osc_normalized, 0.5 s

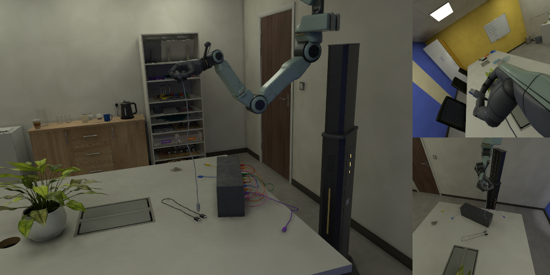R 400 697 1477, -38 83 -41, 91 42 0, 3, tips 23 39 129, 24 68 131, 8 54 76, -14 52 67. Base. Camera -638 1734 1574, 63 -73 -26, -77 -64 -5

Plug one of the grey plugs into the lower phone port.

[-0.561, 0.370, 0.007, 0.013, -0.008, 0.088, 1.00, 0.000, 0.000, 0.000, 0.000, 0.000, 0.000, 0.000, 0.000, 0.000, 0.000, 0.000, 0.000, 0.000, 0.000, 0.000]
